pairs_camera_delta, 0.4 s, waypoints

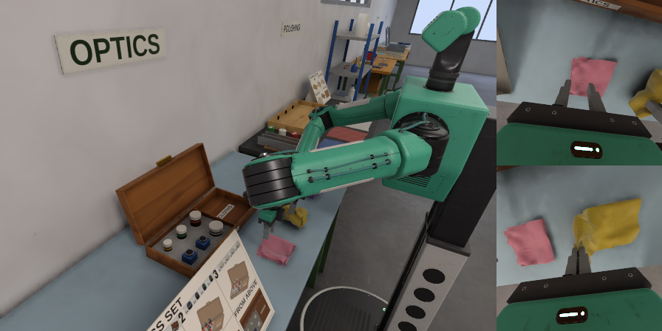R 178 184 1215, -7 87 48, 46 -40 79, 2. L 74 240 1074, -5 87 49, 45 -41 79, 33. Base. Camera 829, 6 -87 -48

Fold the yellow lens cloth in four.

R: position x=+32 y=-75 z=+14 rotation rx=+0.0 ry=+0.0 rz=-0.2 grip=-2 | L: position x=+0 y=+0 z=+0 | base forward=+0 left=+0 turn_left=+0.0
